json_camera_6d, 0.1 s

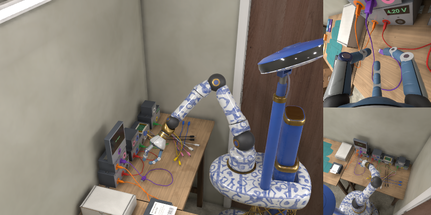R -81 288 1859, -56 83 -2, 42 30 86, 33, tips 0 -25 147, 22 12 147, -21 12 147. Base. Camera 2189, -4 -84 -54
{"arm": {"position": [-0.081, 0.288, 1.859], "rotation": [-0.712, -0.474, 0.518, 0.420, 0.304, 0.855], "gripper": 0.033, "thumb": [0.000, -0.025, 0.147], "index": [0.022, 0.012, 0.147], "middle": [-0.021, 0.012, 0.147]}, "base": [0.000, 0.000, 0.000]}

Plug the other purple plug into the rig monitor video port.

{"arm": {"position": [-0.085, 0.319, 1.865], "rotation": [-0.793, -0.332, 0.511, 0.418, 0.312, 0.853], "gripper": 0.033, "thumb": [0.000, -0.024, 0.146], "index": [0.022, 0.012, 0.147], "middle": [-0.021, 0.012, 0.147]}, "base": [0.000, 0.000, 0.000]}
